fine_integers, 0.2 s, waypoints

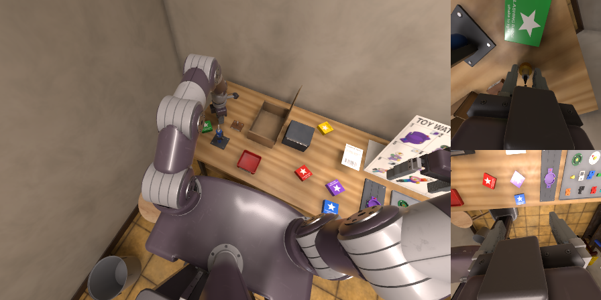R 307 -409 1152, 0 0 -100, 0 -100 0, 94. L 523 247 831, 0 0 -100, 80 60 0, 34. Base. Head 20 64. Camera 0 21 1634, 40 15 -90, 35 -94 0
30669,-40928,115181,-31410,-4,39,9400,52328,24730,83089,-14003,-28087,-10,3358,0,0,0,3570,11248

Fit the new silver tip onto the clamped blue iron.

30660,-40932,115186,-31398,-4,26,9400,52336,24680,84790,-14007,-28103,-15,3358,3,-6,-1,3541,11239
